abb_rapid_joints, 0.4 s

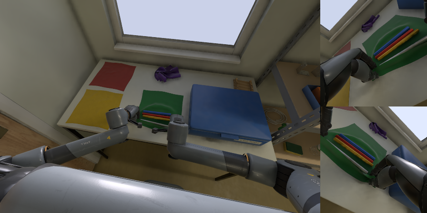R joints 29 33 -79 108 -3 -78 91, 434 0 817, -1 1 -100, 100 -2 -1, 1, tips 16 36 124, 24 54 125, 6 54 124, -13 48 121. L joints 0 53 -47 118 1 -56 65, 448 205 817, -2 0 -100, -100 2 1, 3, tips 17 -36 125, 24 -57 125, 6 -54 125, -13 -48 121. Torso joints 735. Base. Head 10 56. Camera 118 12 1478, 55 10 -83, 17 -99 0
T_ROB_R: MoveAbsJ [28.7,32.6,-79.4,107.9,-3.5,-78.0,91.1], vmax, fine, tool0;
T_ROB_R: g_MoveTo 1.3;
T_ROB_R: Set_thumb [16.1,36.2,124.4];
T_ROB_R: Set_index [24.1,53.8,125.1];
T_ROB_R: Set_middle [5.6,54.2,124.5];
T_ROB_R: Set_ring [-12.7,48.2,121.1];
T_ROB_L: MoveAbsJ [-0.3,53.5,-47.2,117.7,0.7,-55.5,64.9], vmax, fine, tool0;
T_ROB_L: g_MoveTo 2.6;
T_ROB_L: Set_thumb [16.8,-36.1,124.7];
T_ROB_L: Set_index [24.4,-56.8,125.2];
T_ROB_L: Set_middle [5.6,-53.5,125.3];
T_ROB_L: Set_ring [-12.7,-48.2,121.1];
Set_torso [735.1];
Set_base [0.0,0.0,0.0];
Set_head [9.9,56.0];

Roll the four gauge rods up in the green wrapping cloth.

T_ROB_R: MoveAbsJ [28.7,32.5,-79.6,107.3,-3.6,-77.8,91.2], vmax, fine, tool0;
T_ROB_R: g_MoveTo 0.6;
T_ROB_R: Set_thumb [17.0,45.6,122.8];
T_ROB_R: Set_index [23.1,47.8,124.1];
T_ROB_R: Set_middle [5.6,50.3,124.1];
T_ROB_R: Set_ring [-13.1,47.9,121.1];
T_ROB_L: MoveAbsJ [-0.3,53.3,-47.4,117.2,0.8,-55.5,64.9], vmax, fine, tool0;
T_ROB_L: g_MoveTo 0.0;
T_ROB_L: Set_thumb [16.8,-42.2,122.1];
T_ROB_L: Set_index [23.4,-49.8,124.3];
T_ROB_L: Set_middle [5.6,-51.0,124.0];
T_ROB_L: Set_ring [-13.1,-47.9,121.1];
Set_base [-0.1,0.0,0.0];
